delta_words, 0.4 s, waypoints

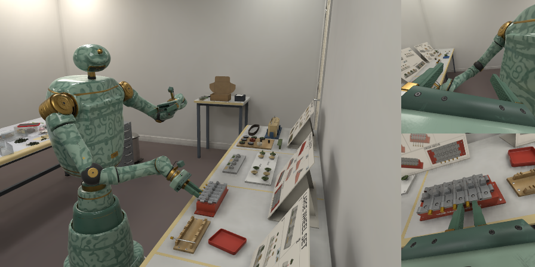R -16 624 1174, 80 52 -29, -34 1 -94, 20. L -210 312 1444, -42 7 -91, -87 25 42, 110. Base. Camera 1469, 0 28 96, 100 1 0

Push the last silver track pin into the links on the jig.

R left 9 up 6 tipaway 0 L right 0 B500500500
